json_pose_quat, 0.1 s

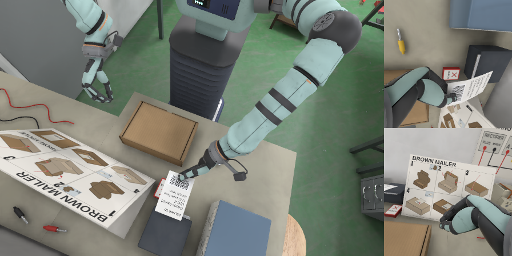R 552 -153 1035, 19 55 -81, 95 -32 0, 0, tips 12 35 104, 18 43 105, 4 44 105. L 672 137 986, 75 -65 -13, 17 0 99, 0, tips 13 -33 104, 17 -40 105, 3 -42 104. Base. Camera 782 152 1552, -42 -7 -90, -37 92 10
{"right": {"position": [0.552, -0.153, 1.035], "rotation": [0.179, -0.774, -0.554, -0.250], "gripper": 0.000, "thumb": [0.012, 0.035, 0.104], "index": [0.018, 0.043, 0.105], "middle": [0.004, 0.044, 0.105]}, "left": {"position": [0.672, 0.137, 0.986], "rotation": [0.615, 0.664, 0.351, 0.241], "gripper": 0.000, "thumb": [0.013, -0.033, 0.104], "index": [0.017, -0.040, 0.105], "middle": [0.003, -0.042, 0.104]}, "base": [0.000, 0.000, 0.000]}

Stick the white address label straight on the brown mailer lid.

{"right": {"position": [0.566, -0.105, 1.004], "rotation": [0.204, -0.707, -0.639, -0.224], "thumb": [0.013, 0.043, 0.102], "index": [0.017, 0.035, 0.103], "middle": [0.004, 0.041, 0.104]}, "left": {"position": [0.617, 0.108, 0.995], "rotation": [0.613, 0.667, 0.354, 0.231], "thumb": [0.015, -0.050, 0.097], "index": [0.017, -0.033, 0.100], "middle": [0.004, -0.038, 0.102]}}
